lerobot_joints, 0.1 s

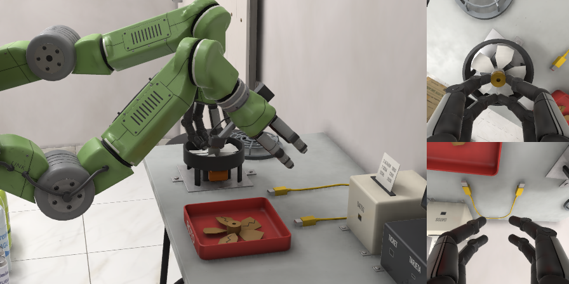R joints -4 15 29 90 36 -110 -54, 685 -152 120, 68 6 -73, -8 100 0, 37, tips 18 -27 147, 18 27 147, -18 27 147, -18 -26 146. L joints -20 21 73 15 126 140 -91, 580 19 83, 1 0 -100, 54 -84 1, 19, tips 19 18 147, 18 -17 146, -18 -6 143, -18 6 142. Torso joints 650. Base. Camera 211 -1291 609, 26 90 -36, 96 -28 0
{"right_j1.pos": -4.3, "right_j2.pos": 15.5, "right_j3.pos": 28.5, "right_j4.pos": 90.2, "right_j5.pos": 35.9, "right_j6.pos": -110.4, "right_j7.pos": -54.4, "right_grip.pos": 30, "right_thumb_x.pos": 18.5, "right_thumb_y.pos": -26.6, "right_thumb_z.pos": 146.6, "right_index_x.pos": 18.4, "right_index_y.pos": 26.6, "right_index_z.pos": 146.6, "right_middle_x.pos": -18.4, "right_middle_y.pos": 26.6, "right_middle_z.pos": 146.7, "right_ring_x.pos": -18.4, "right_ring_y.pos": -26.3, "right_ring_z.pos": 146.2, "left_j1.pos": -19.6, "left_j2.pos": 21.3, "left_j3.pos": 73.2, "left_j4.pos": 15.0, "left_j5.pos": 126.2, "left_j6.pos": 139.9, "left_j7.pos": -91.4, "left_grip.pos": 15, "left_thumb_x.pos": 18.7, "left_thumb_y.pos": 17.6, "left_thumb_z.pos": 146.7, "left_index_x.pos": 18.4, "left_index_y.pos": -17.5, "left_index_z.pos": 146.1, "left_middle_x.pos": -18.4, "left_middle_y.pos": -5.7, "left_middle_z.pos": 142.5, "left_ring_x.pos": -18.4, "left_ring_y.pos": 5.8, "left_ring_z.pos": 142.4, "t1.pos": 649.5, "forward.pos": 0.0, "left.pos": 0.0, "turn_left.pos": 0.0}

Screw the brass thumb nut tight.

{"right_j1.pos": -4.3, "right_j2.pos": 15.5, "right_j3.pos": 28.6, "right_j4.pos": 90.2, "right_j5.pos": 36.0, "right_j6.pos": -110.6, "right_j7.pos": -54.3, "right_grip.pos": 29, "right_thumb_x.pos": 18.5, "right_thumb_y.pos": -27.1, "right_thumb_z.pos": 146.6, "right_index_x.pos": 18.4, "right_index_y.pos": 26.5, "right_index_z.pos": 146.6, "right_middle_x.pos": -18.4, "right_middle_y.pos": 26.5, "right_middle_z.pos": 146.7, "right_ring_x.pos": -18.4, "right_ring_y.pos": -25.6, "right_ring_z.pos": 146.2, "left_j1.pos": -18.7, "left_j2.pos": 20.2, "left_j3.pos": 74.7, "left_j4.pos": 14.8, "left_j5.pos": 125.5, "left_j6.pos": 141.0, "left_j7.pos": -122.4, "left_grip.pos": 3, "left_thumb_x.pos": 18.6, "left_thumb_y.pos": 1.7, "left_thumb_z.pos": 140.0, "left_index_x.pos": 18.4, "left_index_y.pos": 4.1, "left_index_z.pos": 136.9, "left_middle_x.pos": -18.4, "left_middle_y.pos": 3.9, "left_middle_z.pos": 138.1, "left_ring_x.pos": -18.4, "left_ring_y.pos": -3.3, "left_ring_z.pos": 137.9, "t1.pos": 648.9, "forward.pos": -0.1, "left.pos": 0.0, "turn_left.pos": 0.0}
